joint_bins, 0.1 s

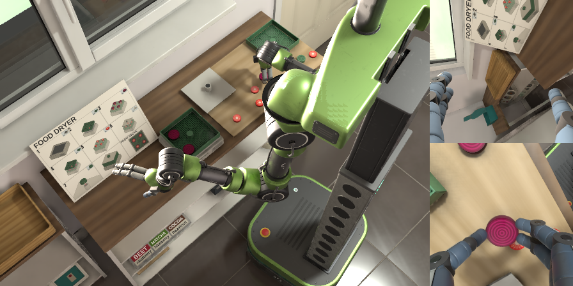R joints 0 -8 100 -30 -64 -132, 453 -271 73, -3 -2 -100, -75 66 1, 38, tips 0 -28 145, 12 27 146, -12 27 146. L joints 39 -2 129 0 -109 -21, 466 488 320, 78 33 -54, -54 -9 -83, 126, tips 0 75 145, 12 -74 147, -12 -74 147. Torso joints 701. Camera -195 824 1763, 32 -37 -87, -80 -59 -5

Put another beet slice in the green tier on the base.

114 134 125 123 112 139 48 128 128 128 128 128 128 128 128 128 128 128 128 128 128 128 255 128 128 128 128 128 128 128 128 128 128
